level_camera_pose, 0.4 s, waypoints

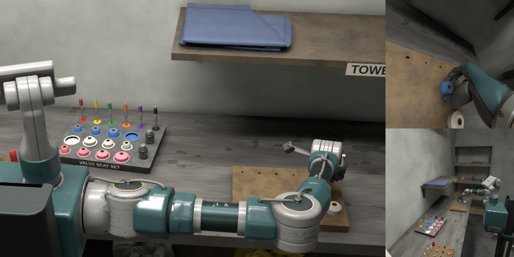R 381 1013 1218, 1 100 3, 44 -3 90, 34, tips 15 22 124, 24 71 126, 6 71 125, -10 41 63, -21 39 57. Base. Camera 1058, 1 56 83, 100 -2 0
R595753555501600503544497590034t500500500i500500500m500500500r500500500l500500500 B500500500

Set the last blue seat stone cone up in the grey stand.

R595753555501600503544497590019t501514497i499492498m499494498r499500496l500500497 B500499500
